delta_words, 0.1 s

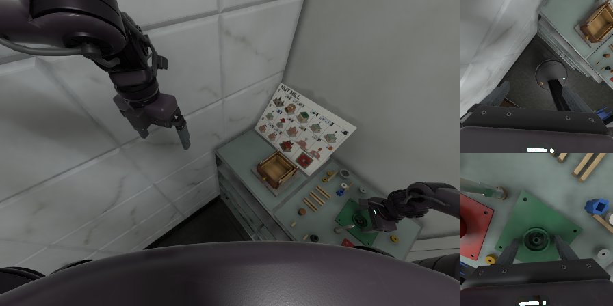R 554 707 154, 0 100 -1, 21 1 98, 74. L -164 305 260, 0 100 0, 95 0 -30, 110. Base. Camera 745, 0 82 58, 100 0 0

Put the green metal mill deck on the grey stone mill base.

R right 1 down 7 tipaway 0 L right 0 B500500500
